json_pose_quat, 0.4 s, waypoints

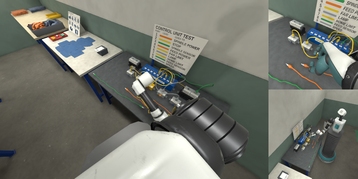R 415 -343 162, 36 21 -91, 40 -92 -5, 14, tips 17 27 106, 17 67 108, 6 44 74, -10 40 66, -21 39 59. Base. Head -33 55. Camera 35 -48 731, 49 -31 -82, -54 -84 -1
{"arm": {"position": [0.415, -0.343, 0.162], "rotation": [0.068, -0.958, -0.193, -0.200], "gripper": 0.014, "thumb": [0.017, 0.027, 0.106], "index": [0.017, 0.067, 0.108], "middle": [0.006, 0.044, 0.074], "ring": [-0.010, 0.040, 0.066], "little": [-0.021, 0.039, 0.059]}, "base": [0.000, 0.000, 0.000], "head": [-0.576, 0.959]}

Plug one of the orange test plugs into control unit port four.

{"arm": {"position": [0.426, -0.341, 0.159], "rotation": [0.067, -0.960, -0.192, -0.194], "thumb": [0.017, 0.026, 0.106]}, "base": [0.003, 0.001, 0.001]}
